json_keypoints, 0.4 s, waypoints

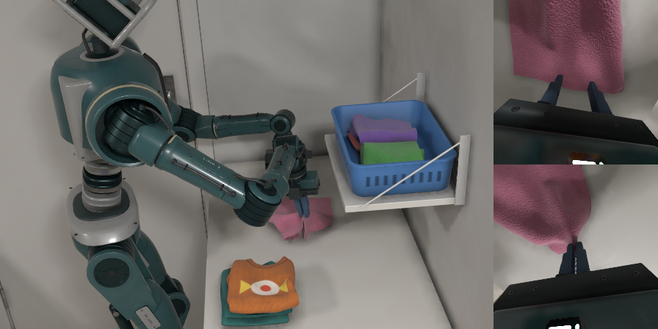R 473 -96 845, 18 2 -98, 85 -51 14, 4. L 483 91 811, -5 -11 -99, -94 33 1, 48. Base. Camera -25 -1564 1845, 20 85 -48, 96 -27 -8
{"right": {"points": [451.8, -98.5, 963.2, 462.8, -89.6, 843.4, 483.3, -101.8, 846.8]}, "left": {"points": [489.0, 104.4, 930.4, 451.1, 102.4, 811.6, 515.2, 79.7, 811.0]}, "base": [0.0, 0.0, 0.000]}

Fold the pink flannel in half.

{"right": {"points": [442.8, -85.3, 1009.5, 466.3, -78.1, 891.6, 483.4, -87.3, 896.1]}, "left": {"points": [488.9, 104.4, 930.3, 451.1, 102.3, 811.5, 515.1, 79.7, 810.9]}, "base": [-0.2, 0.0, 0.000]}
